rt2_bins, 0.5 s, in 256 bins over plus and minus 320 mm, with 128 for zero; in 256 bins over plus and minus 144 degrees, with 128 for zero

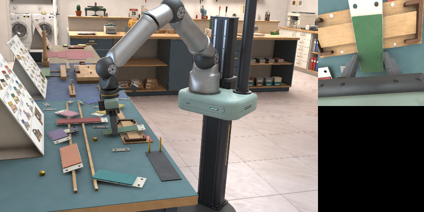R 633 -26 19, -10 7 -99, 67 74 -1, 54. Camera 1545 837 471, -78 -57 -28, -60 80 4

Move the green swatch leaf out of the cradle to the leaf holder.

0 127 125 141 128 128 127 138
